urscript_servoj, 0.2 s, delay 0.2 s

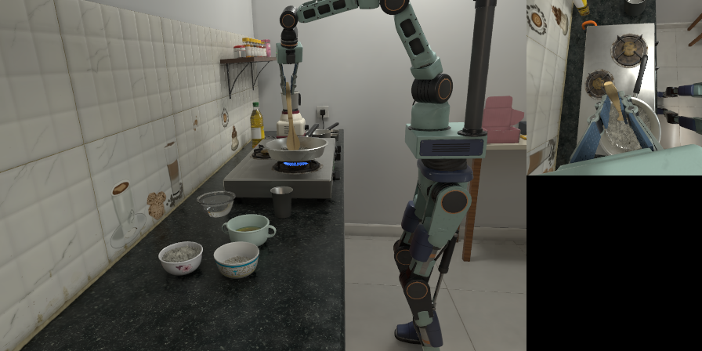R joints -43 28 -49 82 -2 71 -108, 569 -28 392, 12 -39 -91, -96 -29 0, 20. Torso joints 445. Base. Camera 333 1489 501, 22 -93 -29, -97 -21 -6
servoj([-0.7436, 0.4867, -0.8528, 1.4228, -0.0369, 1.2457, -1.8809])
rq_move(218)
set_torso([0.445])
set_base([0.000, 0.000, 0.0000])

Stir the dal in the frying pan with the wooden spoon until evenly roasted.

servoj([-0.7192, 0.4712, -0.8130, 1.4231, 0.0054, 1.2548, -1.9306])
rq_move(255)
